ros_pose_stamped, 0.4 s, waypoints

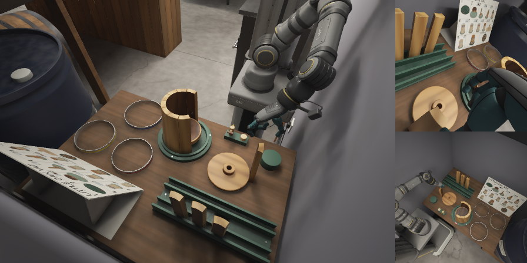R 449 98 1051, 10 19 -98, 33 -93 -15, 42, tips 13 2 99, 13 76 99, 5 37 62. Base. Camera 895 71 1557, -57 -25 -78, -42 91 2
pose: {position: {x: 0.4489, y: 0.0978, z: 1.0509}, orientation: {x: -0.980, y: -0.165, z: -0.065, w: 0.088}}
gripper: {position: 0.0418}
thumb: {thumb_x: 0.0131, thumb_y: 0.0021, thumb_z: 0.0990}
index: {index_x: 0.0128, index_y: 0.0765, index_z: 0.0994}
middle: {middle_x: 0.0053, middle_y: 0.0365, middle_z: 0.0619}
base: {forward: 0.0000, left: 0.0000, turn_left: 0.000}

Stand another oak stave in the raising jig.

pose: {position: {x: 0.4461, y: 0.1040, z: 1.0496}, orientation: {x: -0.994, y: -0.105, z: 0.001, w: 0.030}}
gripper: {position: 0.0420}
thumb: {thumb_x: 0.0131, thumb_y: 0.0020, thumb_z: 0.0990}
index: {index_x: 0.0126, index_y: 0.0771, index_z: 0.0994}
middle: {middle_x: 0.0053, middle_y: 0.0365, middle_z: 0.0612}
base: {forward: 0.0000, left: 0.0011, turn_left: 0.000}
